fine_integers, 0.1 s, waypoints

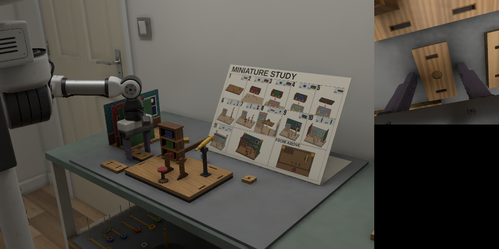R 632 138 27, 0 0 -100, -100 -1 0, 66. Base. Camera -101 -873 543, 65 68 -33, 71 -71 -7
63219,13801,2671,22258,-22131,-43,6580,0,0,0

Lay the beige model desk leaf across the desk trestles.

63194,13881,2736,22261,-22146,-7,3683,4,-3,-2
